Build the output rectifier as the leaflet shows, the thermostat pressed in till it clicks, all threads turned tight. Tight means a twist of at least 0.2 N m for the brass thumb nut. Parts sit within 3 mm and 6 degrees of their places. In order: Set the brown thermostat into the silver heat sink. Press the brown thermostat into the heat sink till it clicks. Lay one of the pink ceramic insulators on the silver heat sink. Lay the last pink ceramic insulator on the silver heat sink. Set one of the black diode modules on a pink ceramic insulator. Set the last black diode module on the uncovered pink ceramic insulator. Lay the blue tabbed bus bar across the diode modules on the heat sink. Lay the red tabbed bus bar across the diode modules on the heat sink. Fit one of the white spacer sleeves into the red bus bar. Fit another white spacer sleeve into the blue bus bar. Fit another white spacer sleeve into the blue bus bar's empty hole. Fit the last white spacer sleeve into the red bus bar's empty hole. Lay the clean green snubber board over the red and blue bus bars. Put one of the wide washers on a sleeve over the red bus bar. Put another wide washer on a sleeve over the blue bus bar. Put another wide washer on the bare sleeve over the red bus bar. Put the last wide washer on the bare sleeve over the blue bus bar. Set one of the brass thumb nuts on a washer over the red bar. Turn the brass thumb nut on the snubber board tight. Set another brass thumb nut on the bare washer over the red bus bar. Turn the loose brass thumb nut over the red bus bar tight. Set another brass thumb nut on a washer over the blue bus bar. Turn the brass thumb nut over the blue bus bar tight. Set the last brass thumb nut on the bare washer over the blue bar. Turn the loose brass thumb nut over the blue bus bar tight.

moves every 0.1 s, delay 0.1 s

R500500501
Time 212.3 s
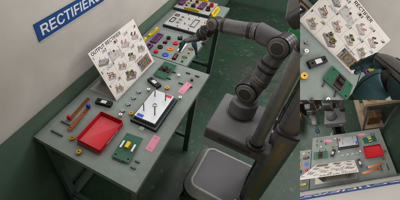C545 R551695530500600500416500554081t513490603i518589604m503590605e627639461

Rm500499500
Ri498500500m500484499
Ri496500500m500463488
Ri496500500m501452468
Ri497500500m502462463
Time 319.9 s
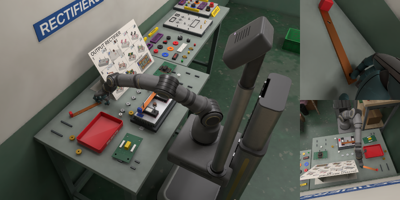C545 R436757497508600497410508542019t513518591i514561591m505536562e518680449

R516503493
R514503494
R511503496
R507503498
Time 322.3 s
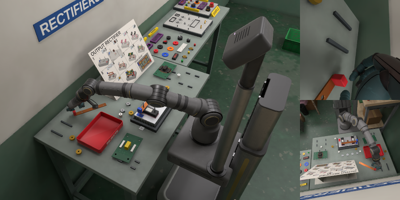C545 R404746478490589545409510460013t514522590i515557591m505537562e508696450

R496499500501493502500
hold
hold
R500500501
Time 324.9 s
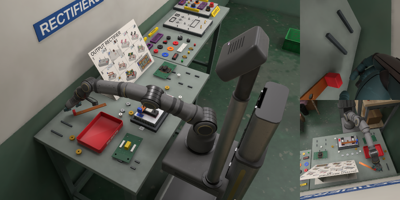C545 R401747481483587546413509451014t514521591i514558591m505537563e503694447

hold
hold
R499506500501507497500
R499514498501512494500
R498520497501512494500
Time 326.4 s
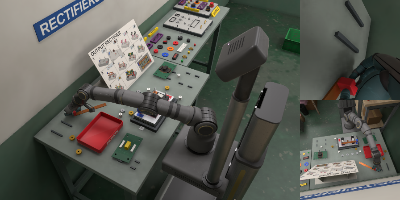C545 R400754480495587548409516462008t514525591i515554592m505537562e499701444

Rt500497500i501495500
Ri501494500
Rt500501498i500497498
Rt501507497i501494496m500500498
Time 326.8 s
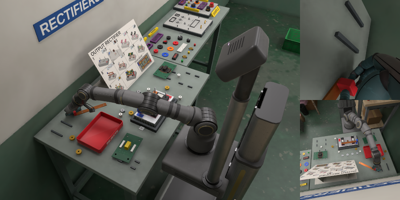C545 R400755480495587548409516462007t514523591i516548592m505537562e499701444

Rt501512495i501492494m500500497
R501498501t501511495i502491494
R501495501t500508497i501492496m500500497
R501489500t500504499i501495498m500500497
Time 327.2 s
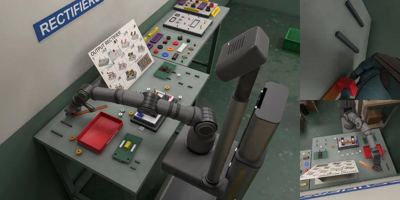C545 R400755480495587548409516462005t515526590i515548592m505537560e499701444

R504477498
R510464496i501494497m500500497
R520452494t499506497
R531444494500501501500t499507497i501492496m500500498
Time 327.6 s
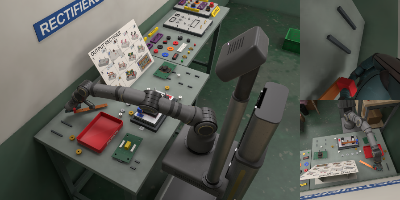C545 R402747479494587548409515462005t516525591i515549592m505537556e501697443

R541442497500502501500t499508496i502491495m500500498
R547444500500503500500t500509495i502490494m500500498
R552448504500504500500t500511495i502490494m500501498
R555452507500506500500t500512494i502489493
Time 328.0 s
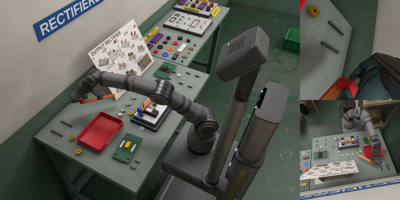C545 R415727478494587549408514464005t515525590i515548592m505537554e512679438

R558456511499508500500t500511495
R559459514499510499500
R561463517500512499500
R562466519500514499500
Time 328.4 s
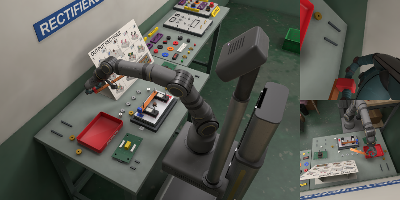C545 R435713481498587548405513472004t513526590i522548592m505538553e529665435

R563469521500517500500
R563472523500519500500
R563475525500523500500t504510495
R564478526500526500500
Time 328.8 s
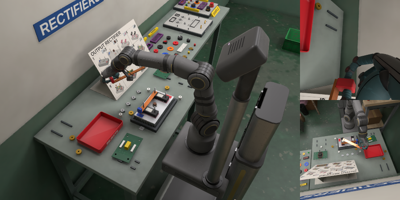C545 R457702488507587548401513491004t513526590i522547592m505538553e548657437

R564481528500529500500e550501521
R564483529501532500500i496489492
R563486531501535500500
R562488531501537500500
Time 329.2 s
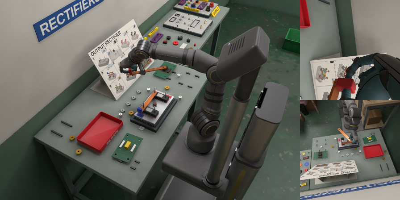C545 R479696496521588543404512524004t514526590i519548592m505538553e566657444

R560492531501539500500
R557495531501539499500t502511495i502489493
R553498530501540499500
R550501530501540499500
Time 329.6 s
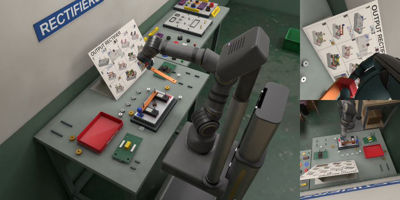C545 R500694506537588530423511563005t516526590i515548592m505538553e574658444

R547504529501540500500
R545507529501540500500
R543510529500539500500
R541512528500539499500
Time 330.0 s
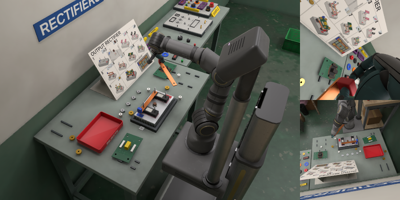C545 R515695514546588513455510589005t517526590i515548592m505538553e572657441

R539515528500539499500
R537518528501539499500
R535522528501539499500
R533526528501538499500
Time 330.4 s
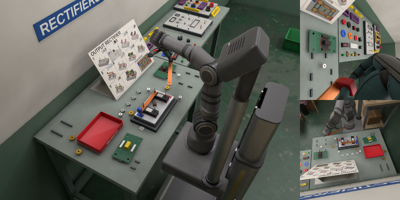C545 R531702523547587488506510599005t517526591i515548592m505538553e561657442

R530531527501538500500e441513518
R528536528501538500500t499511495e440520526
R524542528501538500500
R521550528501538499500
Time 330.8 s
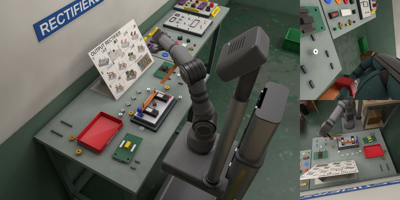C545 R541712532537587469549509586005t516526590i515548592m505538553e542660448

R514559527500537500500
R508565524500536500500
R502566520500532500500
R498562516500528500500
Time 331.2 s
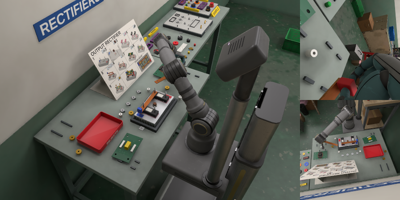C545 R545733540521587456582509557005t516526590i515548592m505538553e527674465

R497543509500518500500
hold
R499505501
hold
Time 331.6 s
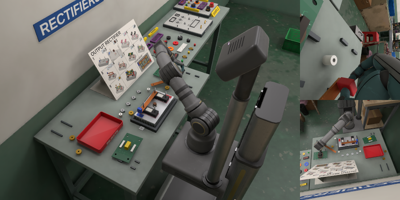C545 R544747543512587452592508539005t516526590i515548592m505538553e523687477

hold
R500506500500500501500
R499512499
R499517499
R499515500
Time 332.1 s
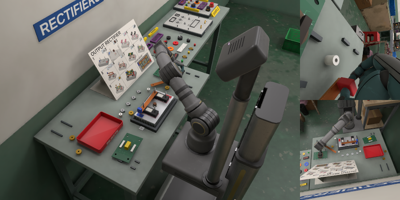C545 R544748543511587453592509539005t516526590i515548592m505538553e523687477

R500513500
R500509500
R500506500
hold
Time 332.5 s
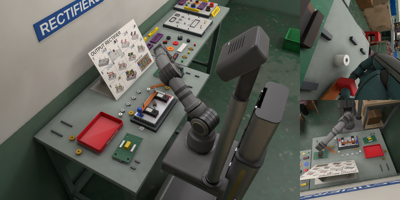C545 R544753543511587453592509539005t516526590i515548592m505538553e523689478

hold
hold
Rt500508496i502491495
Rt500503499i501497499
Rt500499500i500501500
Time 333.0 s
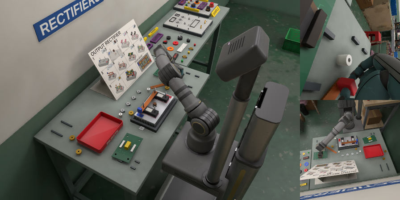C545 R544754543511587453592509539005t515526590i515548592m505538553e522689478

Rt500498500
Rt500498500i499502500
Rt500497500i499502500
Rt499495500i499508499m500500501
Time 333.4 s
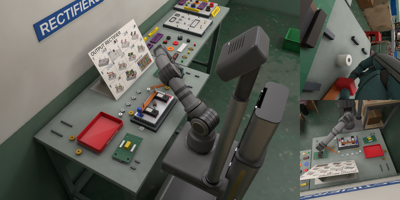C545 R544754543511587453592509539007t515524590i515550592m505538553e522689478

Rt499492500i499511499m500499505
Rt499495500m500500505
Rt499498500m500500505
R500497500m500500505
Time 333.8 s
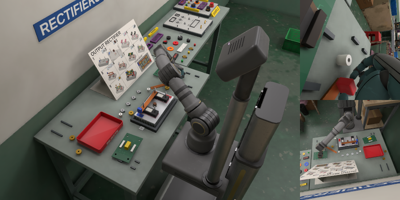C545 R544754543511587453592509539019t515517590i514560592m505537557e523689478

R500484500
R497471501501497500500m500499503
R482470507506482502500
R465478513511466505500m500500501
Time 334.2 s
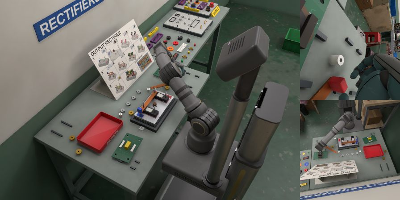C545 R543748544512588454591509541019t514517590i514561591m505537562e523687477

R452490518514453508500
R448498519514447511500
R447504520513445513500
R448507521511445515500
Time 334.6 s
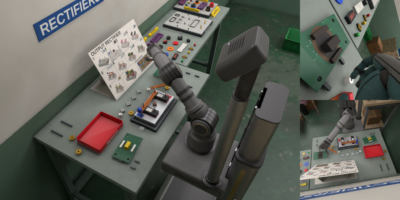C545 R530745550522594474563507577019t514517590i514561591m505537562e522678466

R448510522508445517500
R450513522505446518500
R454516521503450517500
R462516519502457516500
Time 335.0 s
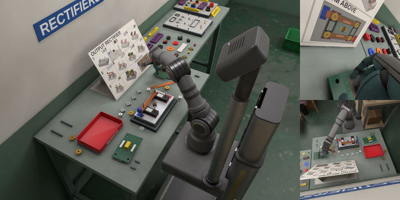C545 R510749558511599496494504600019t514517590i514561591m505537562e530671464

R475511514501472511500
R489505508501486507500
hold
R500500501
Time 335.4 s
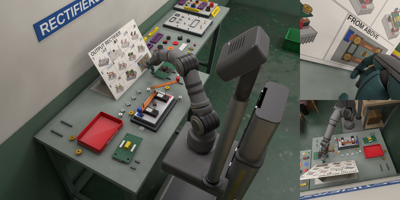C545 R502753563500600500462500593019t514517590i514561591m505537562e540672474

hold
B499500500
B492500500
B478500500
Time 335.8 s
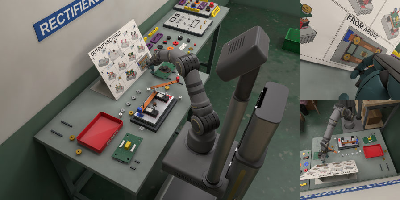C545 R502753563500600500462500593019t514517590i514561591m505537562e541672474

B462500500
B449500500
B442500500
B441499500
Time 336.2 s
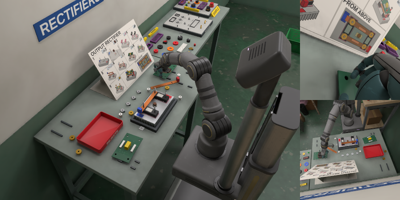C545 R516753555499600500462500593019t514517590i514561591m505537562e553672467

B446499500
B455500500
B468500500
B484500500
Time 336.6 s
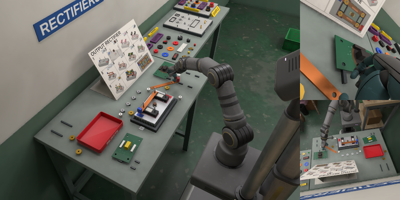C545 R535753544499600500462500593019t514517590i514561591m505537562e572672456

hold
hold
hold
hold
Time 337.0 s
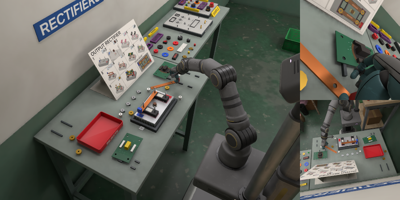C545 R536753543499600500462500593019t514517590i514561591m505537562e576672454

hold
hold
R499507499500501500500t500501500i500499500
R499513498500502499500t500505499i500495499m500500499
R499516497t500502500i500498500m499500500
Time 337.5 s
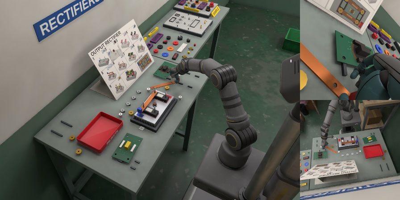C545 R536754543499600500463500593019t514518590i514561591m505537562e576672454

R500513499t501506498i501494498m500500498
R500508499t500499500i500501500m500500501
R500504500
Ri499503501m500500501
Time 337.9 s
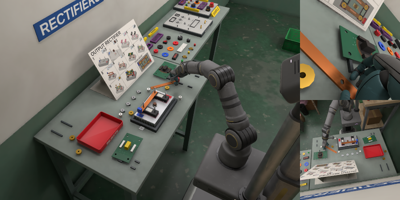C545 R536758542500600500464500593013t514521589i514558590m505537562e574674455

Rt500498501
Ri499503502
Rt500502500i500499501
Rt500505500i500496501
hold
Ri501495500
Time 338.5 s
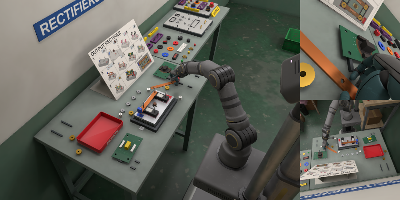C545 R537758542500600501464499593013t514522590i514557592m505537562e574674455

Rt501502500i501495500
Ri501495500
Ri500501500
Rt500500499i500499499
Rt500502498i501497498m500500498
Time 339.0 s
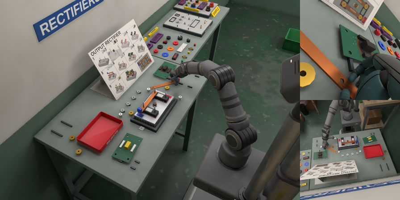C545 R537758542500600500464500593008t515524591i515553591m505537562e574674455

Rt500502499m500500497
Rt500503499
Rt500504499i501496499m500500497
R498501500500500500500i501495499m500500497
Rt500505498i501494498
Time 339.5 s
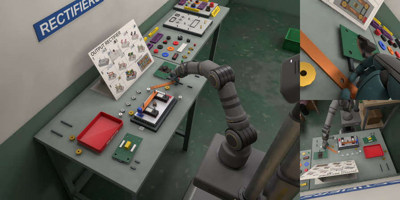C545 R537758542500600500464500593008t515524590i515553591m505537559e574674455

hold
R499500500m500500497
R500496500
R500490500
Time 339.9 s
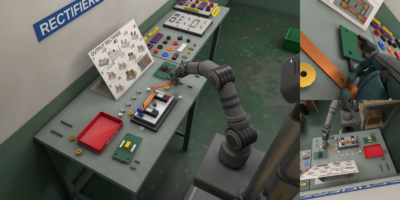C545 R537758542500600500464500593008t515524590i515552591m505537556e574674455

R500481500500499500500t500504498i501495498m500501498
R500471499500498500500t500502499i500497499
R499455496499495501500m500501500
R497441491498492502500m500500501
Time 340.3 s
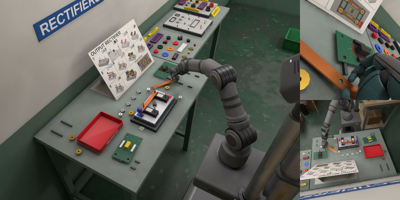C545 R537751542500600500463500593008t515524591i515552592m505538553e575672453

R495432482498488503500t500503498i501496498
R492433472497486504500t500504499i501496499
R489440460497483504500t500504499i500496499m500500499
R488455460496484504500t500503501i500497501m500499508
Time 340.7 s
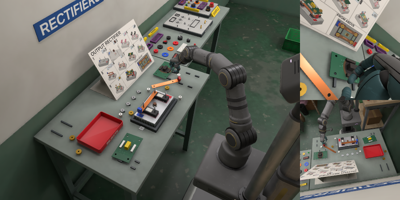C545 R534729535496600498451500587003t515528589i516548590m505538554e581665446

R492474472497489503500t500502502i500497502
Rt500503501i500497501
Rt500503501i501496500
Rt500504500
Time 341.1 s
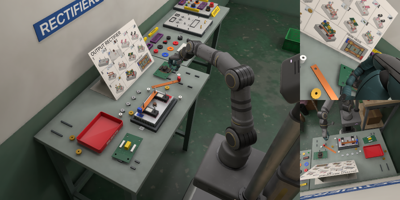C545 R532720526494600494440501580000t515531590i516545592m505536562e586661440

R501501504500501500500t500497500i499507500
R505504516501506499500t499490501i498513500
R509513528502511497500t499485501i498517500
R511531537503515496500i498512500
